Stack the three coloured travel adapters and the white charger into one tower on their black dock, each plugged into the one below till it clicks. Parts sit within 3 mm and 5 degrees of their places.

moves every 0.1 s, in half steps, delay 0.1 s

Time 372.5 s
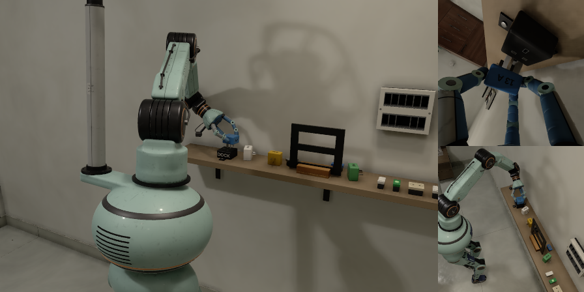C518 R510612629571557460549500587040t500450646i513511647m489512648e465519588

hold
hold
R495502506501498498500
R488502514504496495500
R486502517504496495500
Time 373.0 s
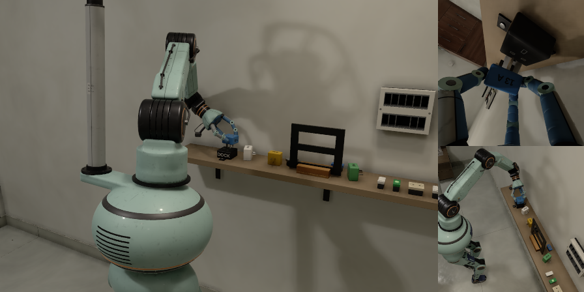C518 R510612630572557461548499588040t500450646i513511647m489512648e464519588

R485502514504496495500
R489502509504496495500
R493502508503496497500
R496504505501498498500
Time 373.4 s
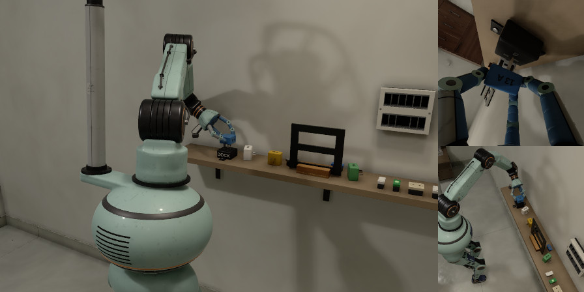C518 R507612633576555466545494589040t500450646i513511647m489512648e462520589

R499506502
hold
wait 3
R500502500
R500504500
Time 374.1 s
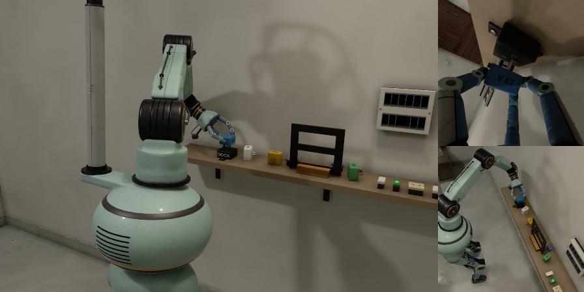C518 R507613633576555466544494589040t500450646i513511647m489512648e461521589

R500506500
R500506500
R500506500
R500506500
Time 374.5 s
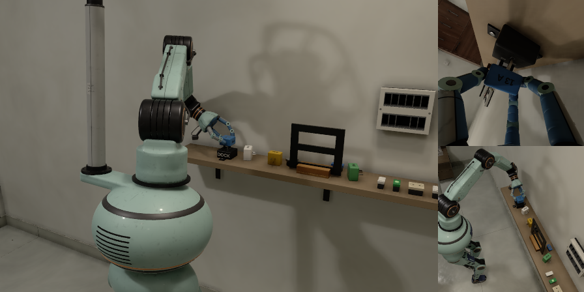C518 R507614633576555466544494589040t500450646i513511647m489512648e461522590

R500508500
R500506500
R500504500
hold
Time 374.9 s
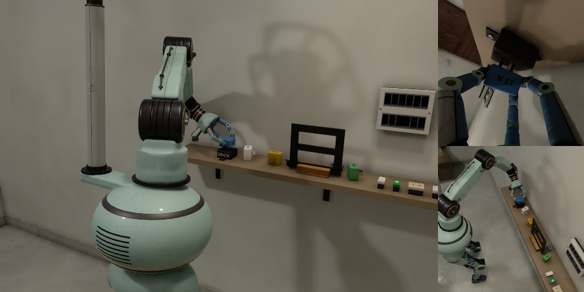C518 R507616633576555466545494589040t500450646i513511647m489512648e461523590

hold
hold
R500504500t500506501i498491499m499490497
R500508500t500509501i498487498m498486495
R500510500t500513501i497483497m498482494
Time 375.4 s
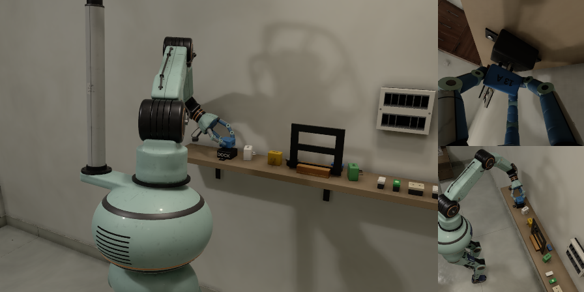C518 R507616633576555466545494589041t500448647i511511647m487511648e461523590

R498512499t500520499i500482496m501481492
R498514499t500527497i503481496m505482492
R500518497t500534493i506482496m510482492
R500522497503500500500
